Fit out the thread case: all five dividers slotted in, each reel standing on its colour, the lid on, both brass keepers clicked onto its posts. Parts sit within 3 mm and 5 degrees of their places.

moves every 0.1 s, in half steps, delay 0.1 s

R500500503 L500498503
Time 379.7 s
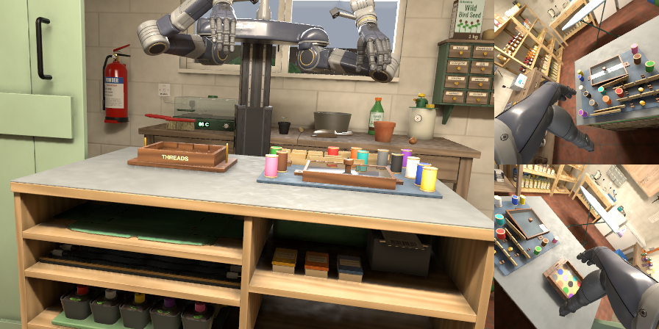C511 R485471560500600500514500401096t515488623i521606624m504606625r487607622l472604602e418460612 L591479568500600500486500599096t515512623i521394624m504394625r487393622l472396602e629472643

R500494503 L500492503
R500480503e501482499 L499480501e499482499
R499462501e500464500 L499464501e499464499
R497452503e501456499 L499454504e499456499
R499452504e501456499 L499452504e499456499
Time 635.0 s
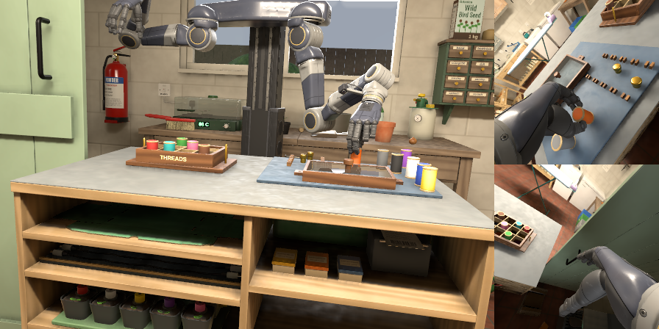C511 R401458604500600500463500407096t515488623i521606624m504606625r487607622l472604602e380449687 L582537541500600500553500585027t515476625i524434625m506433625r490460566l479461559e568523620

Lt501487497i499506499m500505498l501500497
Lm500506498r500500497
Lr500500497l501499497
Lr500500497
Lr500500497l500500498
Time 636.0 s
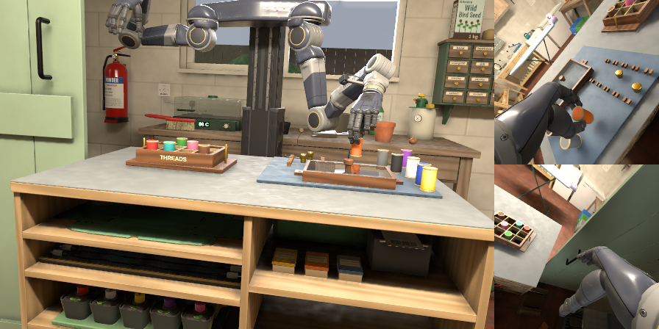C511 R401458604500600500463500407096t515488623i521606624m504606625r487607622l472604602e380449687 L582525541500600500553500585026t515474624i524434626m506434625r490460558l479460552e572521615

L452430500500506500500r499499499l500499499
L417464499500510500500
L395488498501512501500
L391500496501512501500r500499499
L393506498500512500500
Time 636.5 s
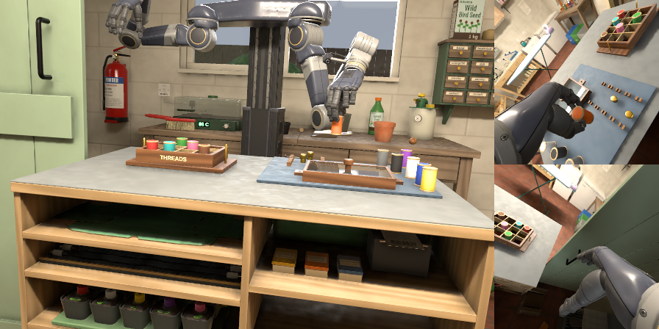C511 R400458604500600500463500407096t515488623i521606624m504606625r487607622l472604602e380449687 L560515540500600501560500580026t515474624i524434626m506434625r490459557l478459551e571520610

L394506499500512500500
L394506499499512501500e484502493
L393504498499510501500e487500490
L393504498500510500500
L393504498500512500500
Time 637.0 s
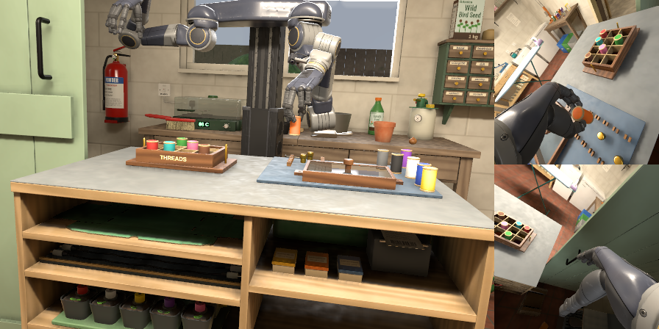C511 R401458604500600500463500407096t515488623i521606624m504606625r487607622l472604602e380449687 L527517539501600501569499572026t515474624i524434626m506434625r490458556l478459551e566520607

L395506498499512501500
L395506498499512501500
L395504498500512503500
L394504496499512501500
L393504498499512501500
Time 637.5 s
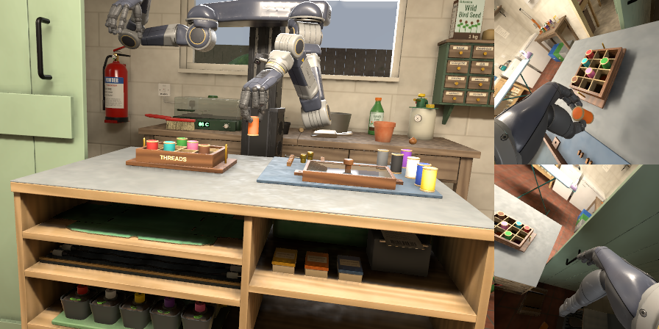C511 R400458604500600500463500407096t515488623i521606624m504606625r487607622l472604602e380449687 L500519538500600500576499565026t515474624i524434626m506434625r490458556l478459551e560517597

L395504498499510501500
L395504498499510501500
L398504498500512500500e462470454
L414504499501510501500e466472461
L435502498500508503500
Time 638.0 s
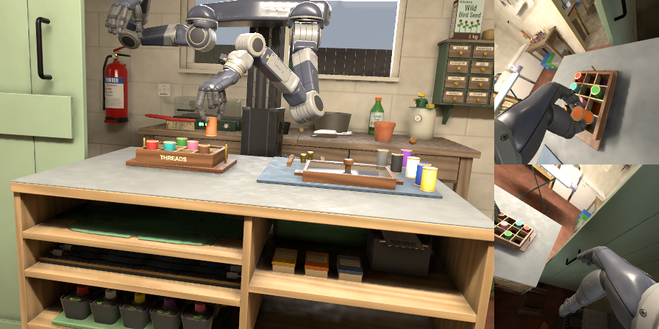C511 R400458604500600500463500407096t515488623i521606624m504606625r487607622l472604602e380449687 L470520537500600501583499556026t515474624i524434626m506434625r490458556l478459551e549510585

L467500499
L493498501
hold
hold
hold
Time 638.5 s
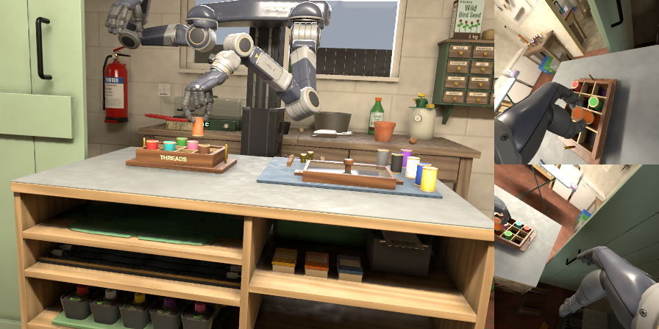C511 R400458604500600500463500407096t515488623i521606624m504606625r487607622l472604602e380449687 L467520537500600501583500555026t515474624i524434626m506434625r490458556l478459551e547509584

hold
L504500499
hold
hold
L504498501
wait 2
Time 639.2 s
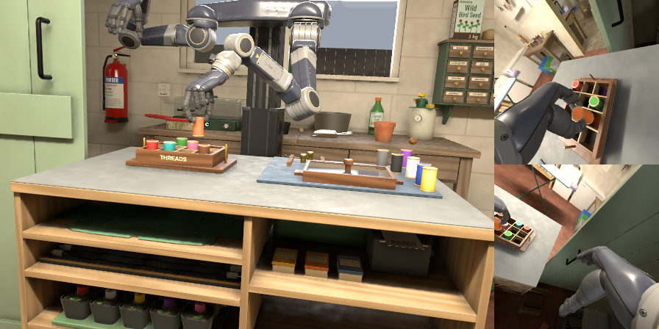C511 R400458604500600500463500407096t515488623i521606624m504606625r487607622l472604602e380449687 L467520537500600501583500555026t515474624i524434626m506434625r490458556l478459551e547509584

L503524500
L503550500499500499500
L504562501
L503556503
L501542501
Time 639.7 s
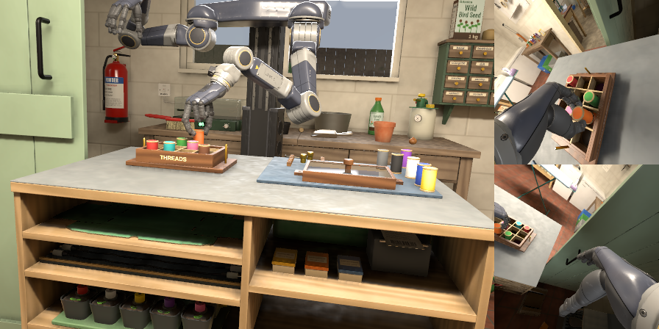C511 R400458604500600500463500407096t515488623i521606624m504606625r487607622l472604602e380449687 L468532537501600500584499555026t515474624i524434626m506434625r490458556l478459551e549513589

L503526500
hold
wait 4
L501498501
hold
hold
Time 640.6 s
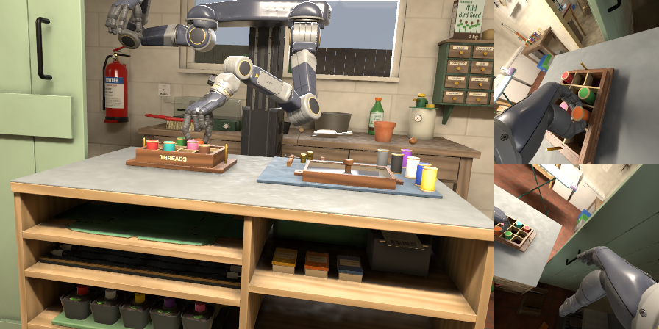C511 R400458604500600500463500407096t515488623i521606624m504606625r487607622l472604602e380449687 L467536537500600500583500555026t515474624i524434626m506434625r490458556l478459551e549514591

L503498503
hold
Lt500491498i500505499m500504499r500499500
Lt500497500i500502500m500501500
Lt500501500i500499500m500499500r500501500
Lt500502500i499498500m500498500r500501500
Lt500503500i499496500m500497500
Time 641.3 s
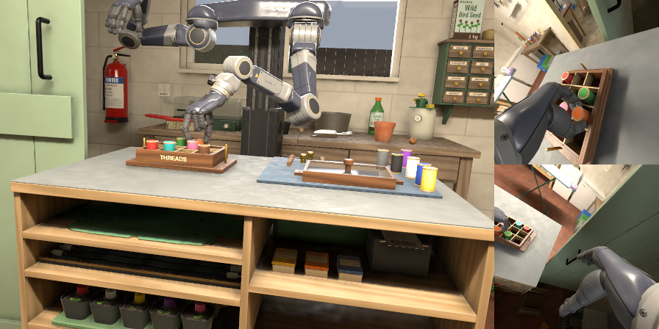C511 R400458604500600500463500407096t515488623i521606624m504606625r487607622l472604602e380449687 L468536537500600500583500555029t515476625i524432626m506432626r490458556l478459551e549514591

Lt500504500i500496500m500496500
Lt500504500i500494500m500495500r500501504l500501501
Ll500502505
Lt500501500i500498500r500501507l500501504
Ll500501503
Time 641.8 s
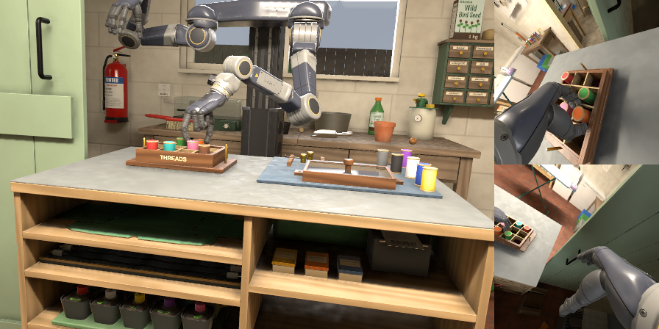C511 R400458604500600500463500407096t515488623i521606624m504606625r487607622l472604602e380449687 L468536537500600500583500555039t515480625i523426626m506426626r490460561l478460555e549514591

L501494501r500500504l500500502
L504468501r500500502
L510440501r500500502l501500502
L538438501500496500500
L572450501500490500500l500500502
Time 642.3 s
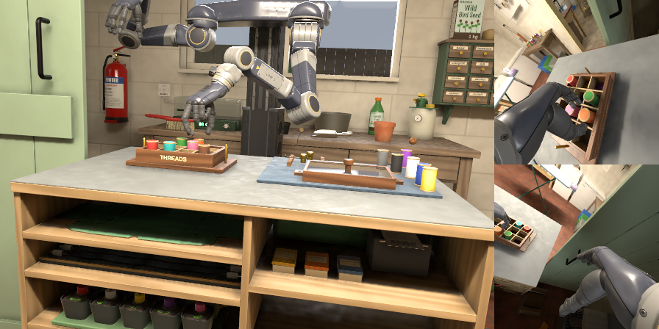C511 R400458604500600500463500407096t515488623i521606624m504606625r487607622l472604602e380449687 L471526537500600500583500556039t515480625i524426626m506426626r490460566l479461558e549512588

L596474502501488501500l500500502
L607494502501486501500
L610504502500486500500e541524546
L609504501499486499500
L607504502501486499500
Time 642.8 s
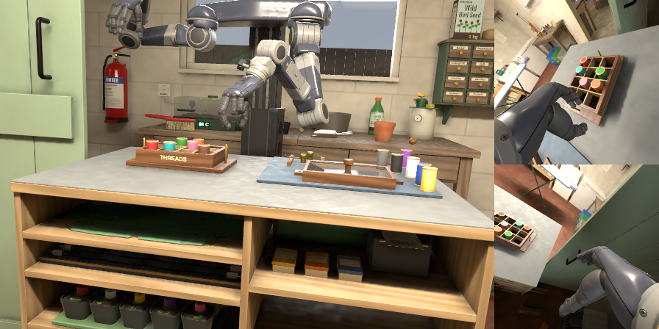C511 R401458604500600500463500407096t515488623i521606624m504606625r487607622l472604602e380449687 L498523537499600499575501566039t515480625i524426626m506426626r490460566l478461560e560518600

L607504502501486499500
L607504502500486500500
L607504502500486500500
L607504502501488499500
L607504502501488499500
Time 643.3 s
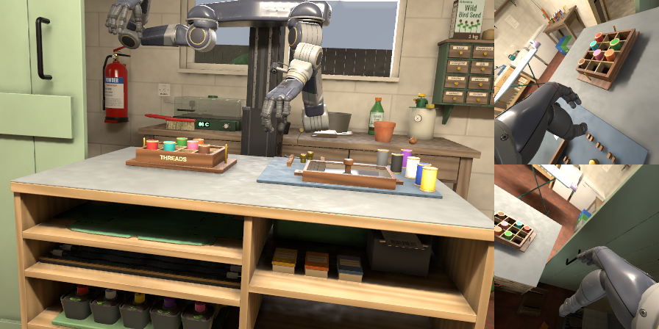C511 R400458604500600500463500407096t515488623i521606624m504606625r487607622l472604602e380449687 L527524537499600500566501575039t515480625i524426626m506426626r490460566l478461560e563522612

L607504502501486499500
L607504502500486500500
L607504502500486500500
L607504502500486500500
L607502502500486497500e524494501
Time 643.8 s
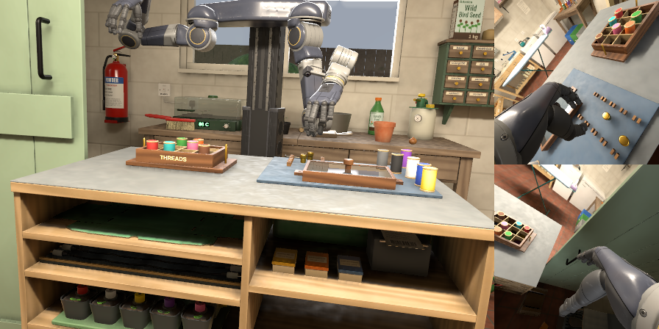C511 R400458604500600500463500407096t515488623i521606624m504606625r487607622l472604602e380449687 L560526538499600500554501584039t515480625i524426626m506426626r490460566l478461560e565523616

L606502501500486497500
L607504502500486500500
L607504502500486500500
L607504502500486500500
L602502502500486500500
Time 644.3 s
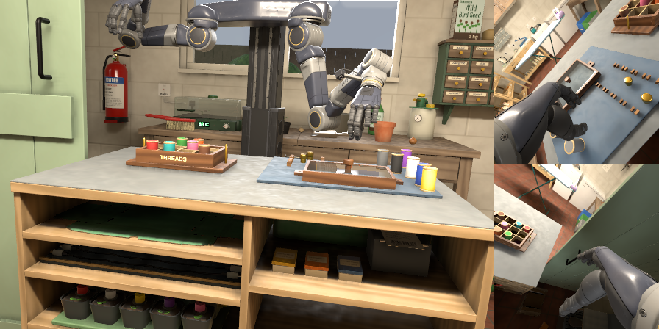C511 R401458604500600500463500407096t515488623i521606624m504606625r487607622l472604602e380449687 L589527538499600500543501591039t515480625i524426626m506426626r490460566l478461560e573521614

L588502502500488500500
L568502502500492497500
L537500503500496497500
hold
hold
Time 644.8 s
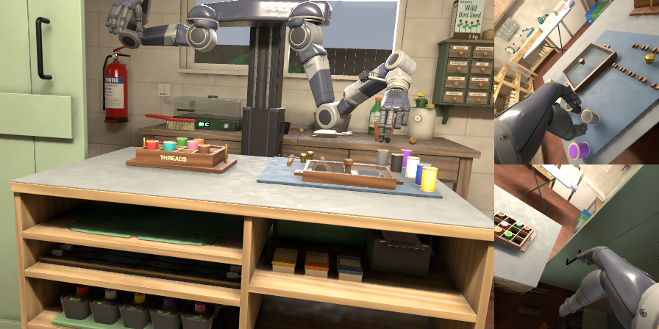C511 R401458604500600500463500407096t515488623i521606624m504606625r487607622l472604602e380449687 L601527538500600500538500593039t515480625i524426626m506426626r490460566l478461560e578518613

hold
hold
hold
L499500501
hold
hold
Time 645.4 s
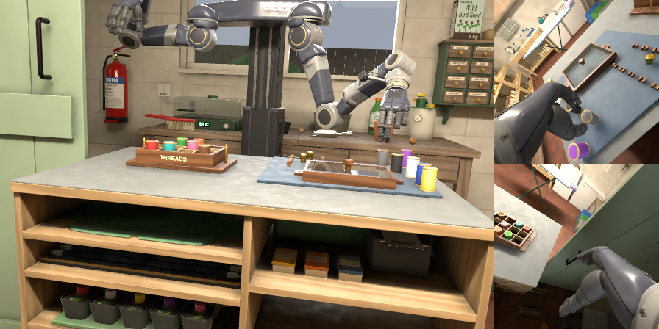C511 R401458604500600500463500407096t515488623i521606624m504606625r487607622l472604602e380449687 L600527538500600500538500593039t515480625i524426626m506426626r490460566l478461560e578519613

L500500503
hold
L501504501
L501520501
L500538503
L500544503
L500540503
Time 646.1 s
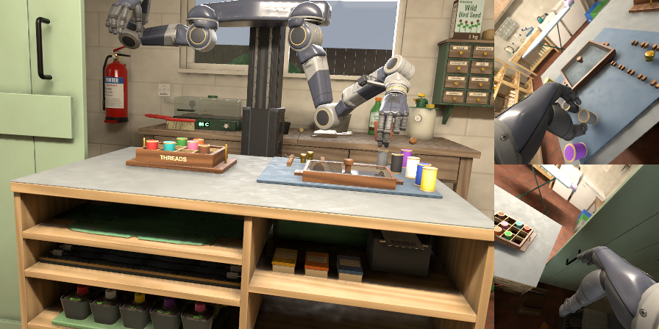C511 R401458604500600500463500407096t515488623i521606624m504606625r487607622l472604602e380449687 L600533538500600500538500593039t515480625i524426626m506426626r490460566l478461560e575520615

L501522501
L501506501499498501500
hold
L500500503500500500500t500495500i500506500m500505500
Lt500494500i500507500m500506500
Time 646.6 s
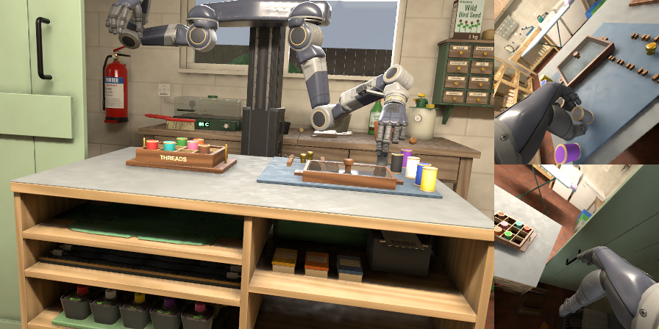C511 R401458604500600500463500407096t515488623i521606624m504606625r487607622l472604602e380449687 L600538538500600500537500593037t515479625i524427626m506427626r490460566l478461560e573521616

Li500507500m500506500
Lt500495500i500507500m500506500
L501498501t500500499i500508500m500506500
Lt500497499i500503499m500502499
Lt501491498i499503498m500502498r500500498l501500499
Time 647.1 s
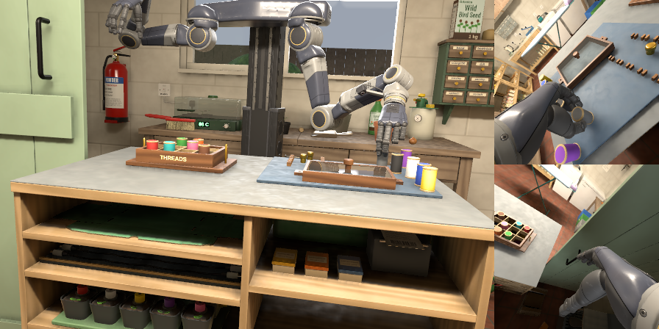C511 R401458604500600500463500407096t515488623i521606624m504606625r487607622l472604602e380449687 L600537538500600500537500593027t515477625i524436627m507435626r490460566l478461560e573521616

Lt502485497i499503498m500503498r500500497l501500497
Li499505498r500500497
Lt501488497i499507498m499505498r500500497l500500497
Lr500500497
Lr500500497l500500498
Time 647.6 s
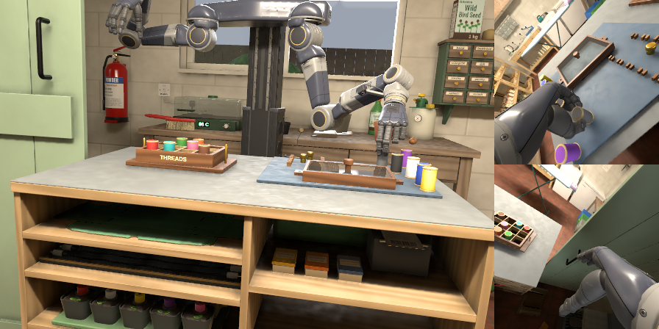C511 R401458604500600500463500407096t515488623i521606624m504606625r487607622l472604602e380449687 L600537538500600500537500593025t515474624i524435626m506434625r490460562l479460556e573521616

Lm500505498r500500497l501499498
L501494501
L501468501r500499497l500499498
L499438501
L496414501e537480474
